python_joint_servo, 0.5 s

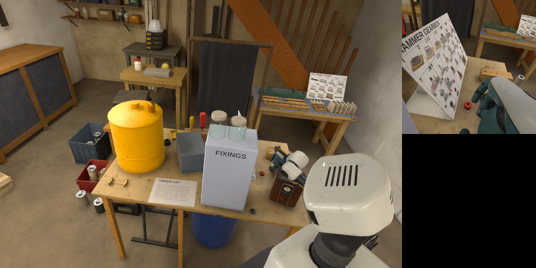R joints 5 50 106 27 -64 73, 510 -470 210, 37 27 -89, 65 -75 4, 29, tips 16 16 108, 16 77 109, 6 43 74, -10 40 66, -22 39 59. Torso joints 410. Base. Camera -62 356 1038, 69 -44 -57, -50 -86 5
arm.servo_j([0.080, 0.872, 1.847, 0.468, -1.118, 1.274])
arm.gripper.move(0.029)
arm.move_thumb(0.016, 0.016, 0.108)
arm.move_index(0.016, 0.077, 0.109)
arm.move_middle(0.006, 0.043, 0.074)
arm.move_ring(-0.010, 0.040, 0.066)
arm.move_little(-0.022, 0.039, 0.059)
torso.move(0.410)
base.move(0.000, 0.000, 0.000)

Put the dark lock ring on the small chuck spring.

arm.servo_j([-0.119, 0.814, 2.119, 0.469, -1.125, 1.262])
arm.gripper.move(0.021)
arm.move_thumb(0.017, 0.022, 0.106)
arm.move_index(0.017, 0.072, 0.107)
arm.move_middle(0.006, 0.044, 0.071)
arm.move_ring(-0.010, 0.040, 0.063)
arm.move_little(-0.021, 0.039, 0.057)
